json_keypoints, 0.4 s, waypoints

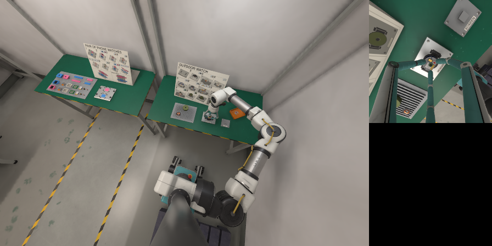R 610 -30 796, 0 0 -100, -99 -12 0, 32, tips 0 -21 199, 21 12 199, -20 11 199. Camera 129 15 1764, 33 13 -93, 35 -94 0
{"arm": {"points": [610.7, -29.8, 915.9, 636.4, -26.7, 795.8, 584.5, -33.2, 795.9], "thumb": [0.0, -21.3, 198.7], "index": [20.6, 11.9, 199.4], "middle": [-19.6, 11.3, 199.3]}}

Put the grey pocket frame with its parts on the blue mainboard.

{"arm": {"points": [610.8, -30.0, 907.9, 629.2, -28.1, 787.9, 592.0, -32.4, 787.9], "thumb": [0.0, -14.3, 196.7], "index": [10.5, 5.9, 196.4], "middle": [-8.7, 5.3, 196.2]}}
